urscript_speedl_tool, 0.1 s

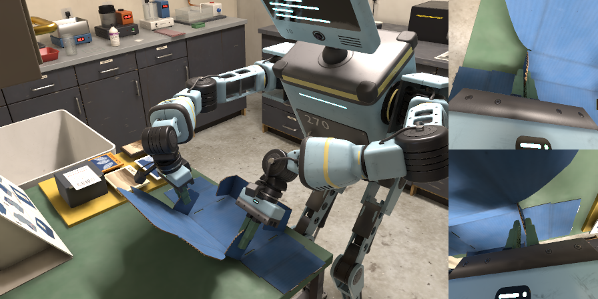R -144 645 899, 18 97 16, -62 -1 78, 11. L 9 659 726, -49 77 -40, -62 1 78, 2. Base. Camera 1562, -2 48 88, 100 5 0

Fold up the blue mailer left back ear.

speedl(in_tool([0.000, 0.000, 0.004, 0.00, 0.00, 0.00]), a=5) # right
rq_move(254) # right
speedl(in_tool([0.000, 0.000, 0.000, 0.00, 0.00, 0.00]), a=5) # left
rq_move(255) # left
set_base([0.000, 0.000, 0.00])
